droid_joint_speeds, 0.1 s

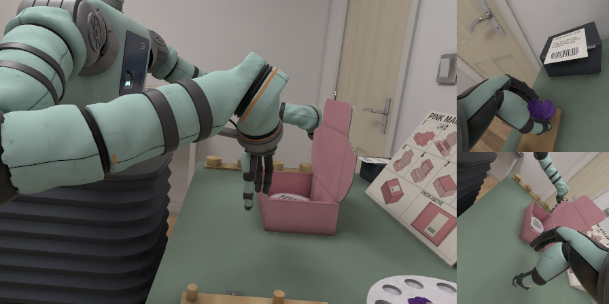R joints 11 63 -1 123 118 -87 -11, 374 -266 934, 3 7 -100, 34 94 7, 59, tips 12 3 105, 18 75 106, 4 76 106. L joints 56 41 -35 51 44 -65 93, 699 381 845, 24 -17 -96, -67 -74 -3, 40, tips 13 -8 104, 18 -60 105, 3 -61 105. Torso joints 251. Base. Camera 324 -799 1117, 0 98 -21, 100 1 8

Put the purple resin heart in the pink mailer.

[0.00, 0.00, 0.00, 0.00, 0.00, 0.00, 0.00, 0.26, 0.000, 0.000, 0.000, 0.000, 0.000, 0.000, 0.000, 0.000, 0.000, 0.00, 0.00, 0.00, 0.00, 0.00, 0.00, 0.00, 0.69, 0.000, -0.014, -0.002, 0.001, 0.011, -0.001, 0.000, 0.013, -0.002, 0.000, 0.000, 0.000, 0.00]
